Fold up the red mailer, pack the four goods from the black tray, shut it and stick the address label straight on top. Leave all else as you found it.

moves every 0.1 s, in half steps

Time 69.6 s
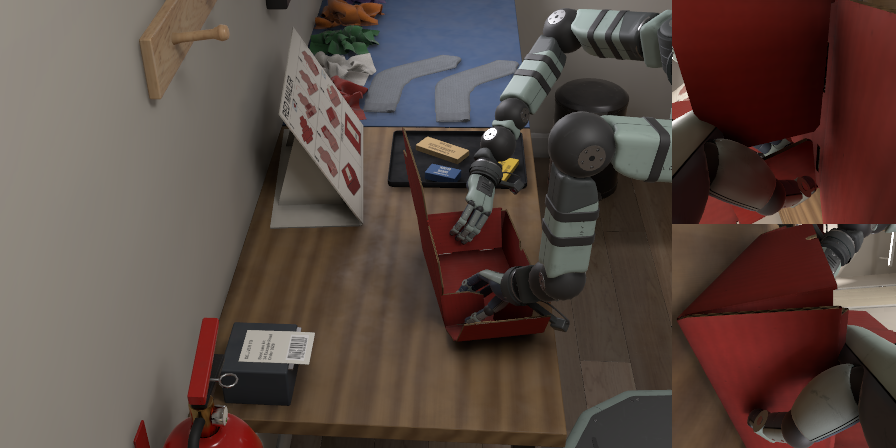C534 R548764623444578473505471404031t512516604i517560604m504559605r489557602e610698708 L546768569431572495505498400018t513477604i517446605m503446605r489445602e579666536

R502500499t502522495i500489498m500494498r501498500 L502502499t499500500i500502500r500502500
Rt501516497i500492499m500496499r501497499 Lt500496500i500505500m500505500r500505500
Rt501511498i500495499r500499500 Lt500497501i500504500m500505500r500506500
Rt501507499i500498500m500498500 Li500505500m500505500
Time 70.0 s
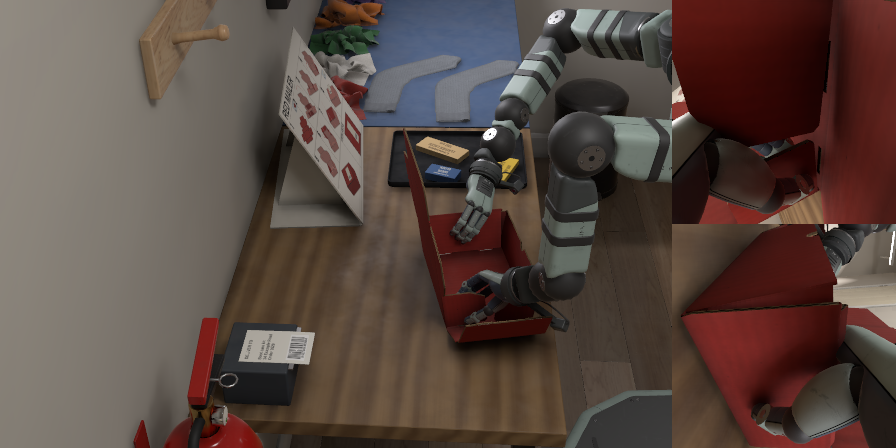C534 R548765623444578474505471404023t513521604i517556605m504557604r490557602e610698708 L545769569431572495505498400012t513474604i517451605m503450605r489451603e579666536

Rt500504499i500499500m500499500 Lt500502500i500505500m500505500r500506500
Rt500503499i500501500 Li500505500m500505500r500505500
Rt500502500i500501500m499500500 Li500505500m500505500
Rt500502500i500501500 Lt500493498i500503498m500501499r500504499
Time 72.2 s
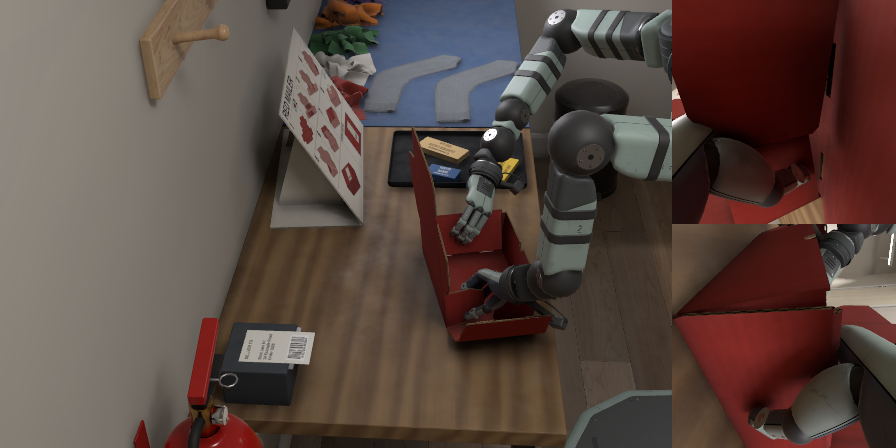C534 R548765623444578473505471404029t512517605i518560605m504558605r489558602e610699708 L545769570432573495505499400000t514468603i518458605m504459603r490461601e579666538

R502510499500494500500 L502502493500494500500t500487495i499510496m500502499r500501500
R502518499500488500500 L503498490500488500500t499500500i500501500m500501500r500501500
R503514498500490500500 L502498493501490502500t500501500i500499500m500499500r500500499
R503510500t501502500 L504496495r500500499
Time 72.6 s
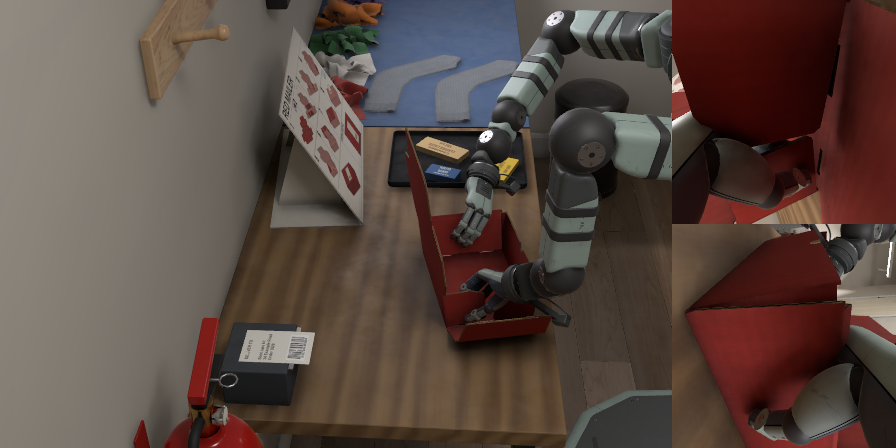C534 R548766622445578470510471405030t512516605i518560605m504558605r489558602e609699707 L546769569432573491511499401001t513471604i518457605m504458604r489459602e579665538

L513482497t501499500i500498500m500499500r500500499
L526466498500500503500t500500499i500498500m500499500r500499499
L536472500498500507500t500504499i500495500m500495500r500495500
L535490503499500511500t499506500i500491500m500491501r501489501
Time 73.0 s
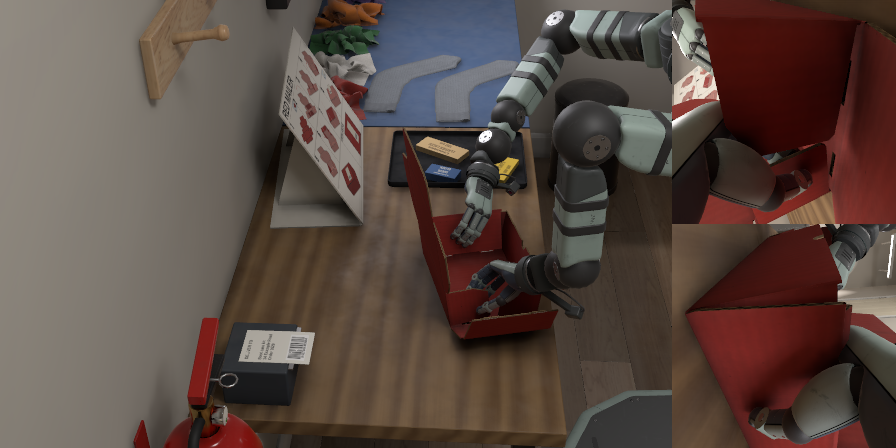C534 R548766622446578470511471405029t512517605i518560605m504558605r489558602e609699707 L551764569430571491511498401006t514472603i518454605m504455604r489456601e580662536

R503510500 L521508501500500510500r501490500
L504516499500500507500t499502501m499494501r500492500
L487516500499500506500
L477512500t500499500i499499500
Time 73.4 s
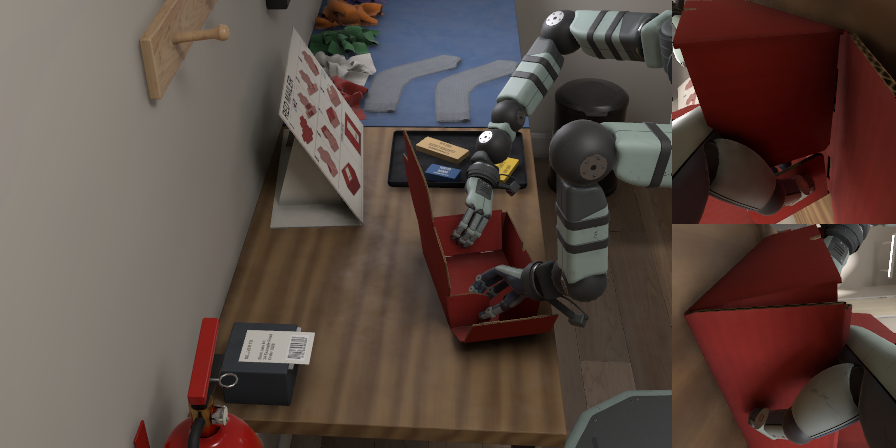C534 R548766622446578470510471405030t512517605i518560605m504558605r489558602e609699707 L551766569427567490512498401016t513476604i518447605m504447605r490446602e579668534

L483508501t500499500m500499500
L494504499
hold
Lt500501500i500501500m500501500r500501500
Lt500501500i500504500m500504500r500504500
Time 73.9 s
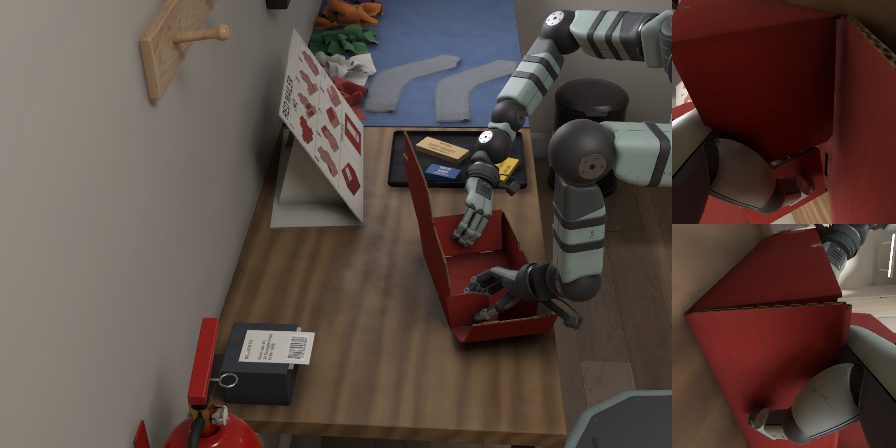C534 R548766622446579470510471405030t512517605i518560605m504559605r489558602e609699707 L549767569427567490512498401016t513476604i517447605m504447605r489446602e578668535

hold
Li500505500m500505500r500504500
Li500505500m500505500r500504500
Li500505500m500505500r500504500
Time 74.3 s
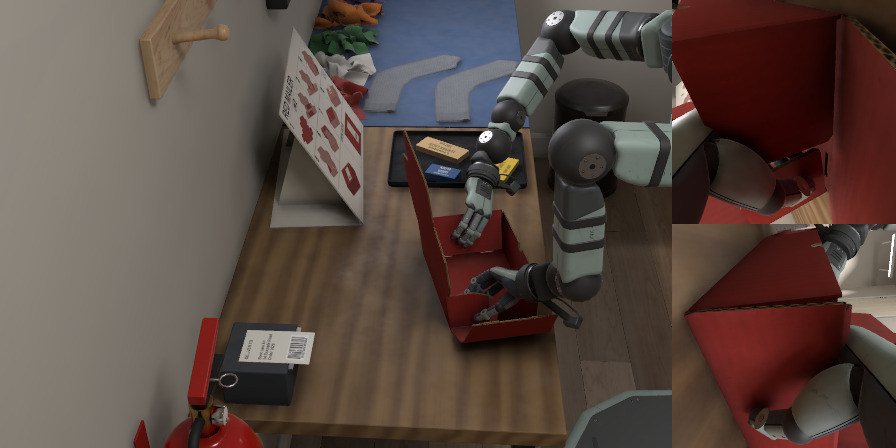C534 R548766622446579470510471405030t512517605i518560605m504559605r489558602e609699707 L549767569427567490512498401012t513476604i517452605m504452605r489451602e578668535

Li500505500m500505500r500504500
Li500505500m500505500r500504500
Lt501493498i500503498m500501499r500506500
Lt502482495i500508496m500502498
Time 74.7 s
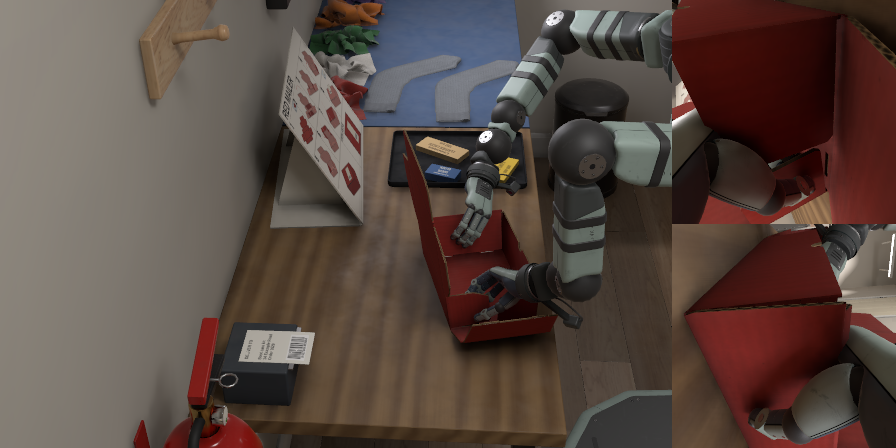C534 R548766622446578470510471405030t512517605i518560605m504559605r489558602e609699707 L549767569427567490512498401005t513476604i517458605m504457605r489456602e578668535

Lt503473489i499512493m500504496
Lt503475489i499512493m500505497
L500502500t502476489i498516492m500507497r501504498
L501506502502500496500r501505498
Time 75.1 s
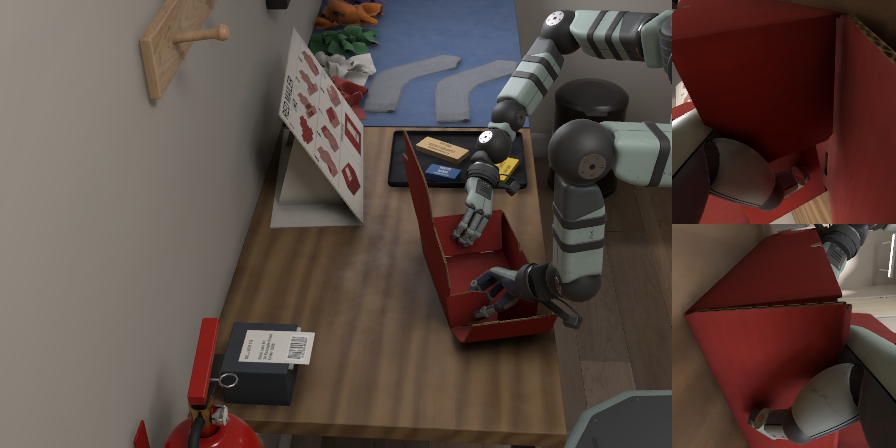C534 R548766622446578470510471405030t512517605i518560605m504559605r489558602e609699707 L549767569427567490512498401000t514468603i518458604m503458603r489459602e578668535

L501512504503500490500i498517491m501507497
L501518504500500487500t503477489r501504498
L501522502499500486500
hold
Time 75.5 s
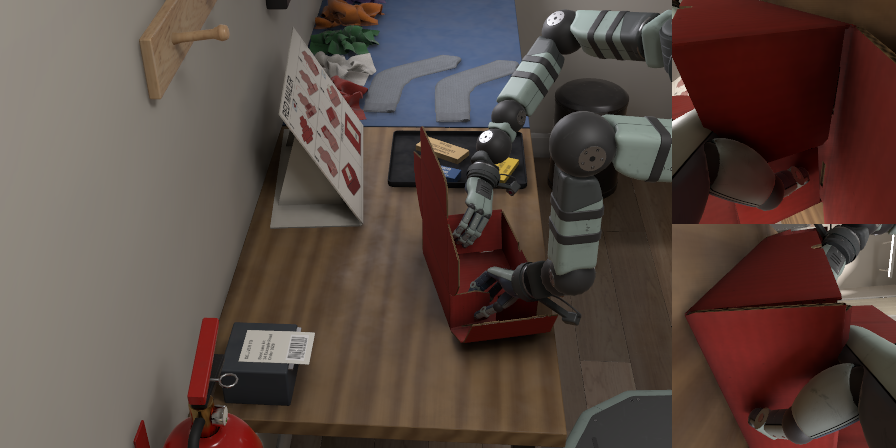C534 R548766622446578470510471405030t512517605i518560605m504559605r489558602e608699707 L550769570433573491512499401000t513469603i518458604m503460603r490461601e579666537

Lr500501500
L499512496
hold
Rt502505499i500498500m500498500
Rt503517496i500491498m500495498r500498500
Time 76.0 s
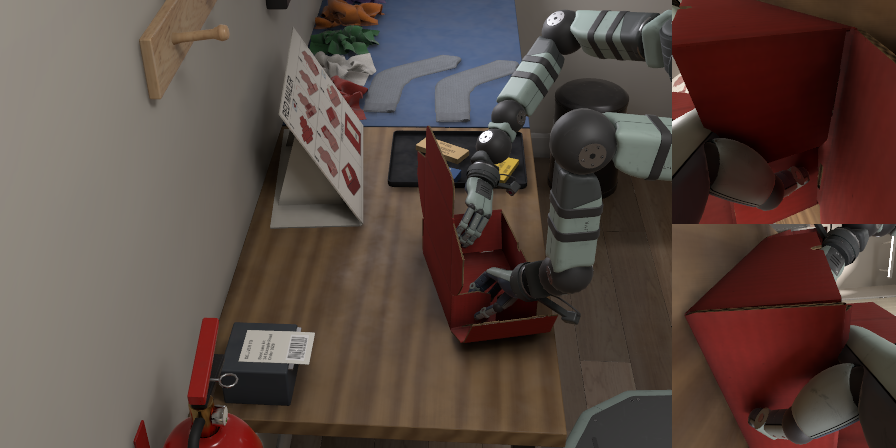C534 R548766622446578470510471405029t512517605i518560605m504558605r489558602e608699707 L550769570434574491512499401000t513469603i518458604m503460603r490461601e579666538

Rt504529490i500484496m500491497r501496499
Rt505538483i499480493m500488495r501495499
R503510500i499485494m500492497r500495499
R502516503498494501500t505537482i499489496m500493498
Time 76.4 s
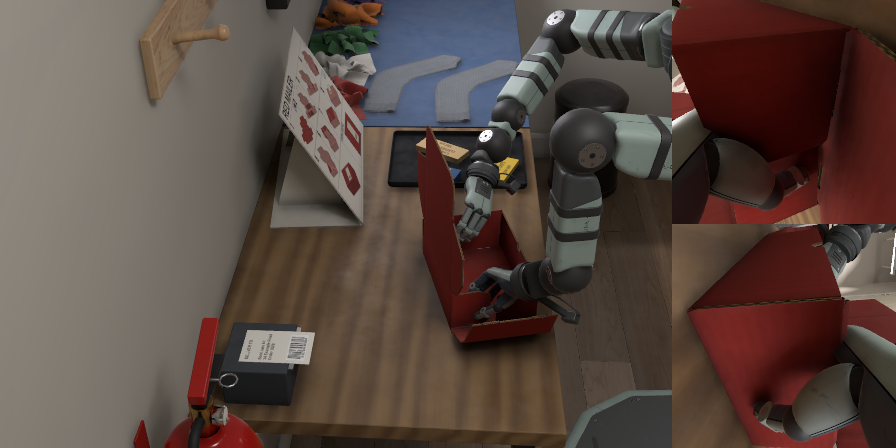C534 R548766623446579472509472404009t512524603i517544601m504548601r490553601e608698707 L550769571434574491512499401000t513469603i518458604m503460603r490461601e579666538

R503522508502490503500t506537481i500494499m500495500r500497500
R503524508511492504500r500497500
R502526506519494505500t505534482i500492496m500497499
R504528505522494506500r500497499
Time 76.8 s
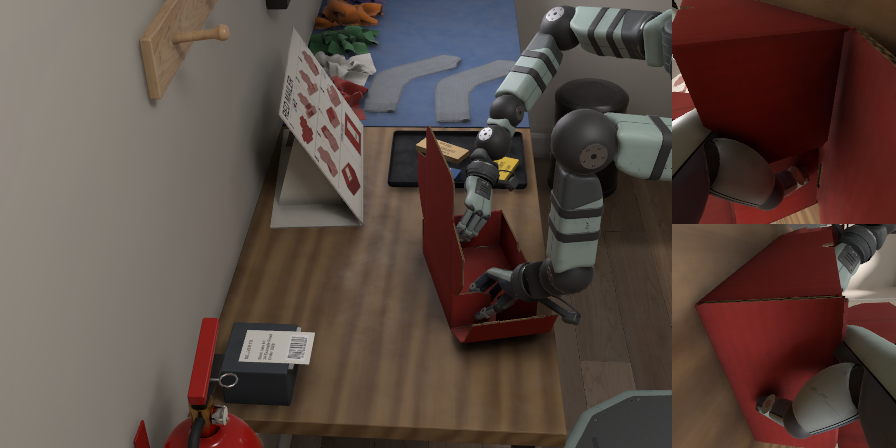C534 R548767624445581479511482402005t513528603i517544602m504546603r490550601e607696706 L550769570434574491512499401000t513469603i518458604m503460603r490461601e579666538

R502528503522494506500t504531483e486500488
R502530503525496506500t505533482i501486494m500492498e490506490
R504530502523498507500e489506489
R502530503515498506500
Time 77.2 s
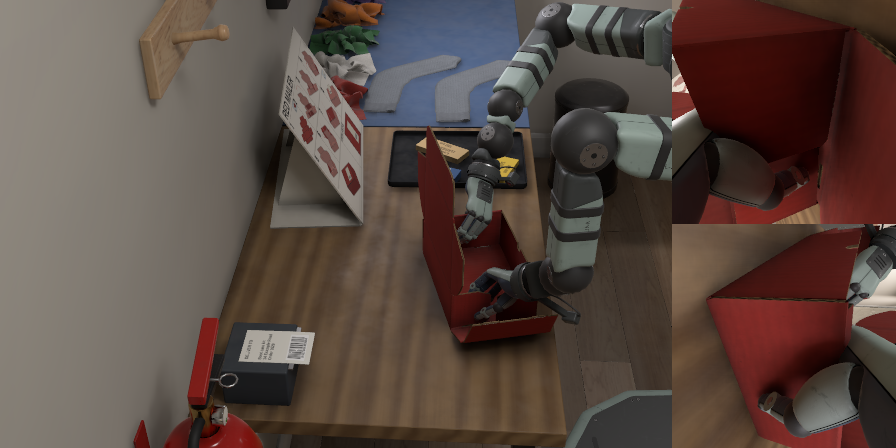C534 R548767624444582492513499401003t512530603i514545602m503546603r490548600e603693704 L550769570434574491512499401000t513469603i518458604m503460603r490461601e579666538

Rt505533482r500499500 Li498518490
hold
hold
R502528506496500501500t504527487i503489496m501495498
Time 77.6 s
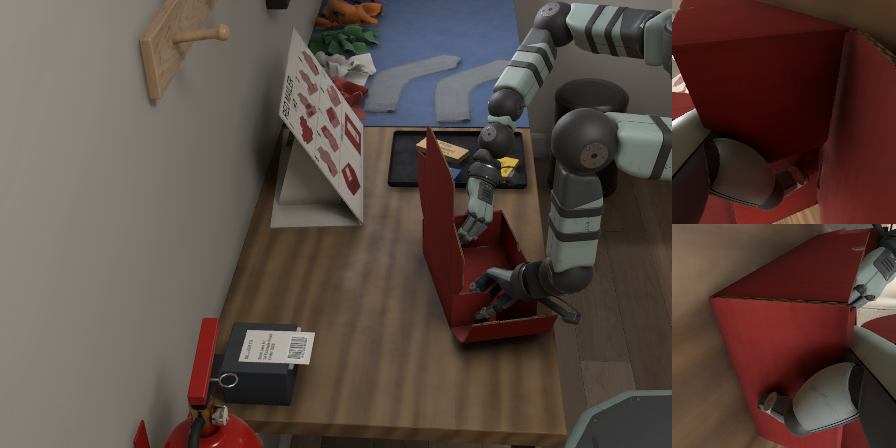C534 R548767624443582493514501401003t512529603i514545603m503546603r490547600e603693703 L550769570434574491512499401000t513469603i518458604m503460603r490461601e579666538

R501528504490500500500t503523490i503492497m501496499r500500501
R502528503487500500500t503520492i502494498m501497499r500501501
R502530503488498501500t502518494i500495499m501498500
R504532502t502517494i500497499
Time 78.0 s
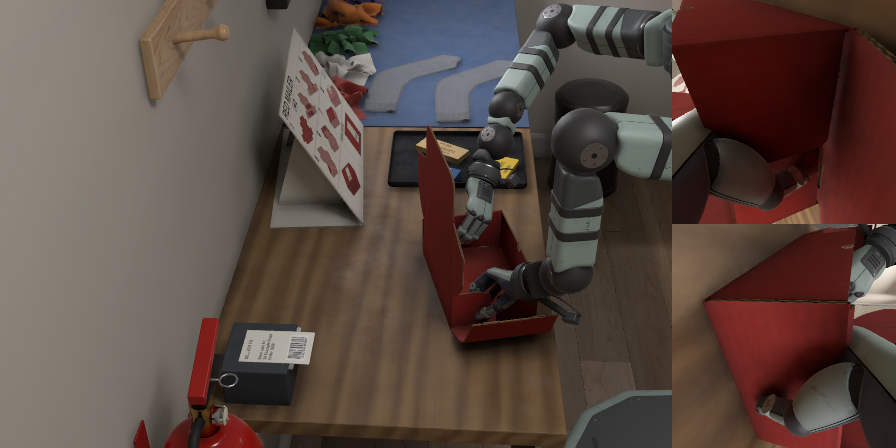C534 R548767624444582487512493401005t512527604i517544603m504545603r490548601e604694704 L550769570434574491512499401000t513469603i518458604m503460603r490461601e579666538

R503534500500496503500t502516495m500499500
R504534499506496501500t502515495i500499499
R503534498510496503500
R503534498t502514496
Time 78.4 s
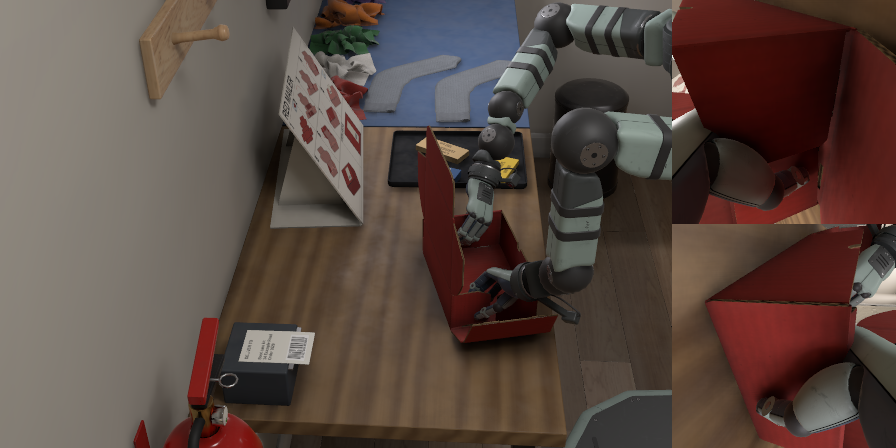C534 R548768624444583492512498401005t511527604i518545603m504545604r490548601e603693703 L550769571434574491512499401000t513469603i517458604m503460603r490461601e579666538

Ri500499500m500500499
Rm500500499
Rt503514496m500501500
Rt502510497m500500501
R501530502495498504500t501504499i500499500m500499500
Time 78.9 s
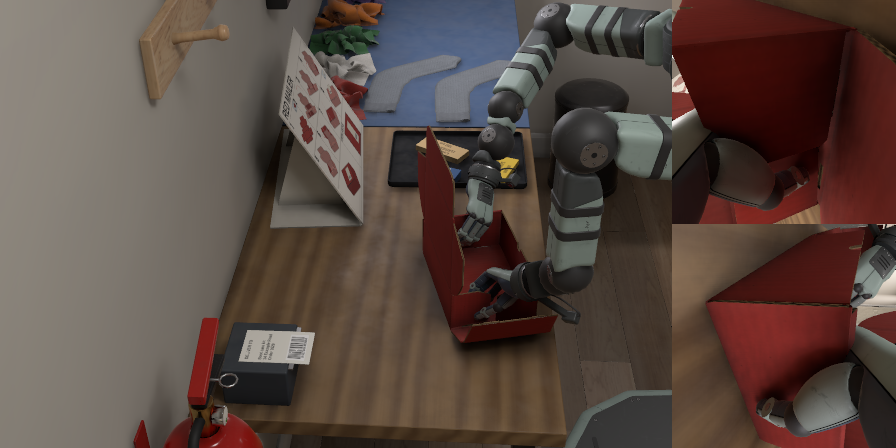C534 R548768623445583491513498401007t511526604i518545603m504546604r490548601e603693703 L550769570434574491512499401000t513468603i517458604m503460603r490461601e579666538

R501528502492498503500t500499500i500501500m500499500 Lt504476489m501504498
R502526499485498504500m500501500r500501500
R502526496478498501500t500501500i500502500m500502500r500502500
R502526493478498501500t501502499i500502500r500502500
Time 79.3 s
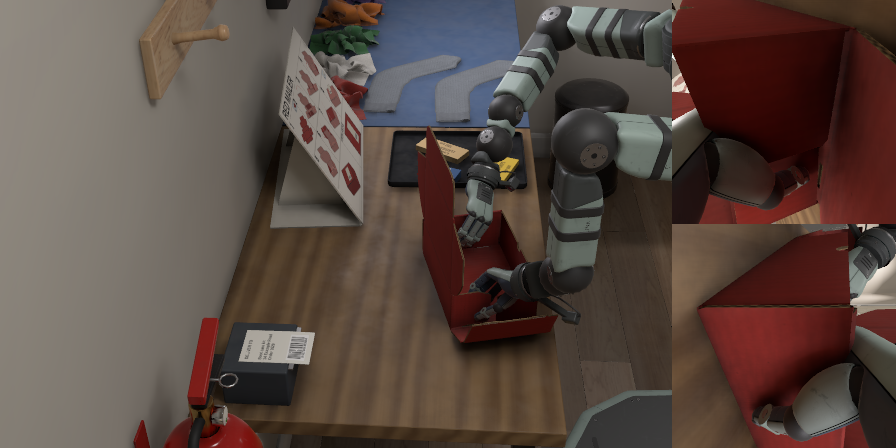C534 R548768622446582482513486402015t510519605i518546603m504546604r490549601e604695704 L550769570434574491512499401000t513468603i518458605m504459603r490460602e579666538

R502526493481498502500t501502499i500504500m500504500r500504500
R502528493484498502500t502501499i500508501m500509501r500508500
R503530490490498503500t503500499i500513502m500513501r500510501
R503530490t504498499i500515502m500515501r500513501 Lt503477489i498519489
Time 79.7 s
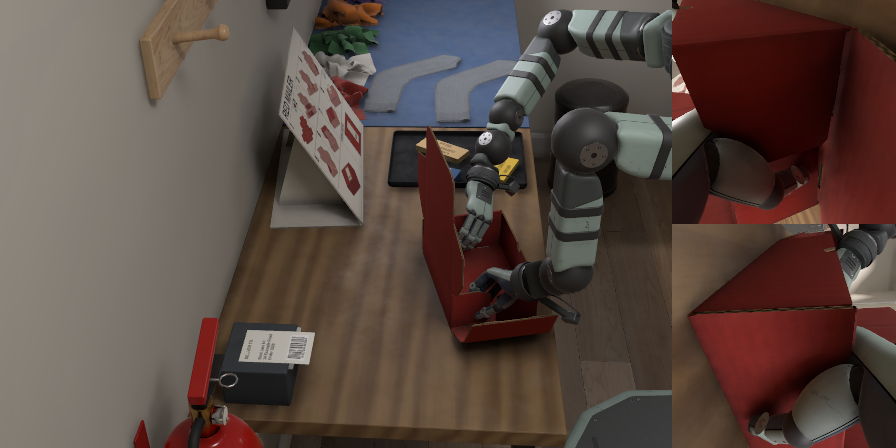C534 R548767620447581475513478403032t510512604i518556605m503557604r490558602e605698705 L550769570433574491512498401000t513468603i518458605m504459603r490461601e579666538

R503530490t505495499i500515501m500514501r500512501
R503530490t505493499i500514500m500513500r500513500
R504530492t505490500i500513500m500512501r500512500
Rt503487500i500513500m500512500r500512500
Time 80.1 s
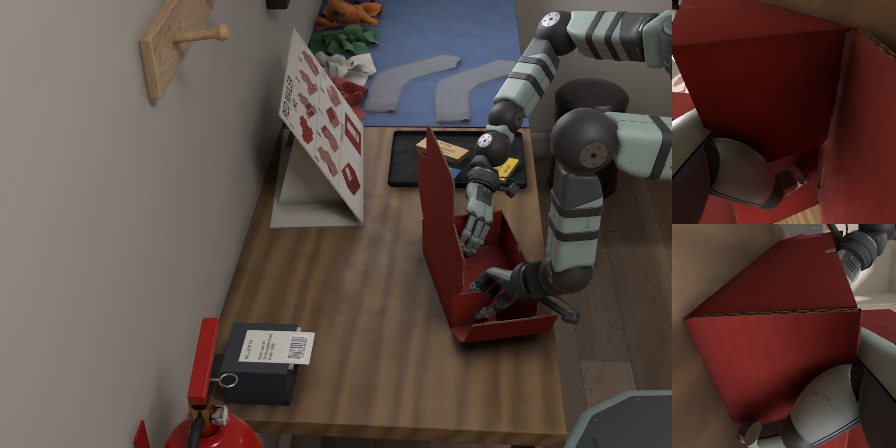C534 R548768619447581474513477404058t515502604i518573605m503573605r490573602e605698704 L550769571433574491512498401000t513468603i518458605m504459603r490461601e579666538

R504528495t502487500m500510500r500509500
Rt500490499i500505500r500506500
hold
Rt499499500 Lt503482492i499515492m500503499r500501500
R505520496498502504500t499502501 Lt501494498i499505498m500501500r500501500
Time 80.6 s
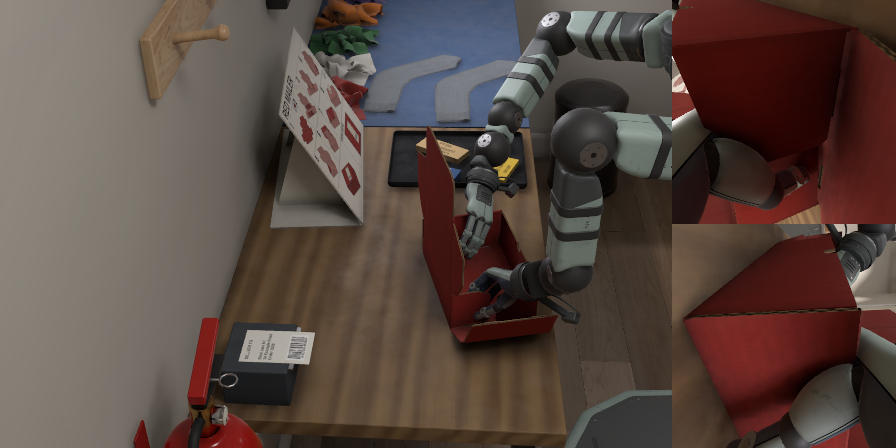C534 R548768619447581473514477404078t515490603i518580605m503581605r490581602e605698704 L550769571433574491512498401000t513468603i517458605m504459604r490461602e579666538

R503514498t498504501 L502508496t500501500i501500500m500499500r500499500
R503514498496502505500t499505501 L513482497i501499500
Rt499505501 L524452499500500500500r500498500
Rt499504501 L527432499503500490500t500500499i500499500m500499500
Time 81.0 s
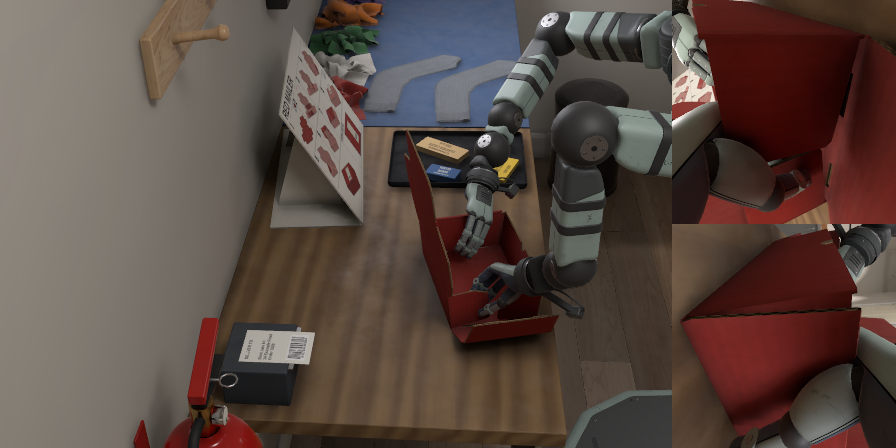C534 R548767619447580472513476404074t513494604i518580605m503581605r490581602e605698705 L552765570434575491512498401001t513471603i518457605m504458604r490459602e580661538

R504514499t499504501 L526428498504498479500t500502500i500497500m500497500r500497500
L524434494505496471500t500507500i500490500m500490500r500493500
Rt500503500 L519440488506496465500t500510501i500487500m500486501r500489500
L516448472509498463500t500507501r500486500
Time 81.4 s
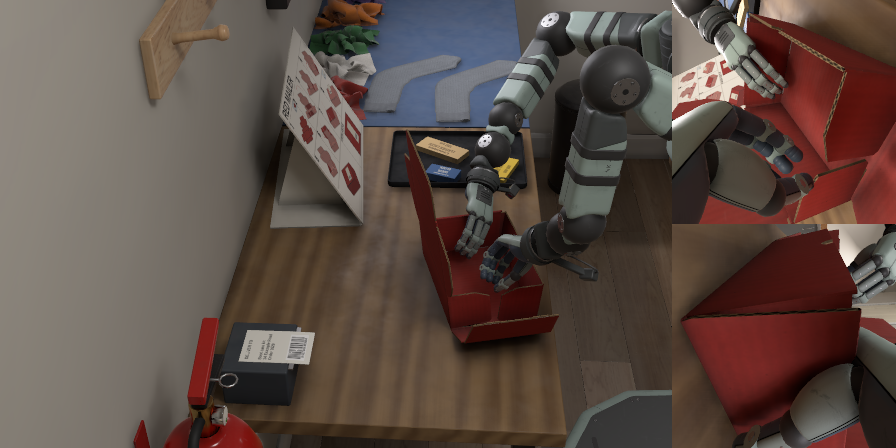C534 R548767619447580472513475404071t512497605i518580605m503581605r490581602e605698704 L557751570450587493513500401015t513476603i518449605m504449604r489453602e590641540

Rt500502500 L513454455511498461500
L506460432515500463500t499500501m499497501
L500468412516502465500
L500478399520502470500
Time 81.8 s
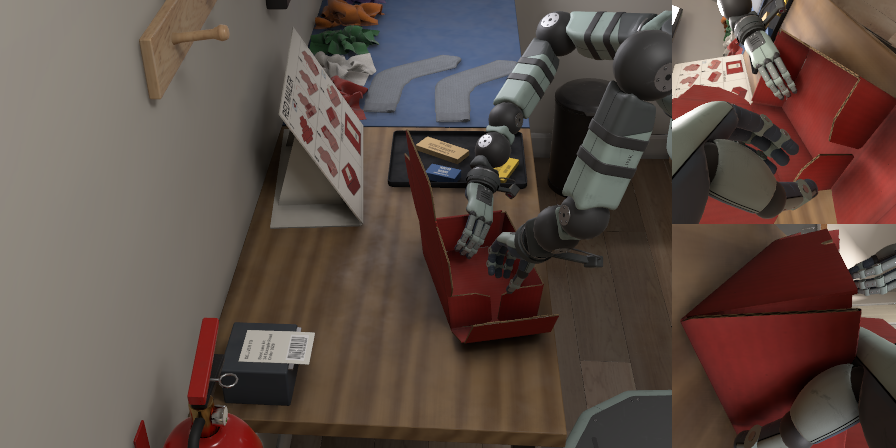C534 R548767619447580472513476404069t512499604i518580605m503581605r490581602e605698704 L560742557475597503514506401024t513480605i518443605m503442605r489443602e597635528

Rt501500500 L502488395523504475500t500501500i500498501m500499500r500498500
L504502391525504480500t500505500i500495501m500495500r500495500
Rt501499500 L504516391528506484500t500508500i500492500m500492500r500491500
L506528410530506487500t500511500i500490500m500489500r500489500
